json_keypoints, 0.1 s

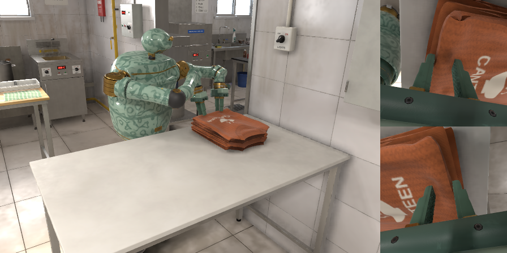R 341 168 95, 27 6 -96, -92 31 -24, 28. L 376 285 97, 19 -20 -96, 92 -30 24, 28. Base. Camera 1314 -1181 652, -58 73 -36, 78 62 2
{"right": {"points": [308.4, 160.1, 210.5, 363.3, 160.4, 101.2, 319.0, 175.2, 89.5]}, "left": {"points": [353.4, 309.0, 212.9, 398.0, 278.2, 103.2, 353.7, 292.4, 91.7]}, "base": [0.0, 0.0, 0.000]}

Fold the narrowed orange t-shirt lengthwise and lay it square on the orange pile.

{"right": {"points": [305.1, 162.2, 219.9, 353.3, 164.0, 107.4, 308.4, 178.9, 98.7]}, "left": {"points": [349.9, 310.0, 222.1, 388.0, 281.5, 109.4, 343.0, 296.0, 100.8]}, "base": [-0.1, 0.1, 0.000]}
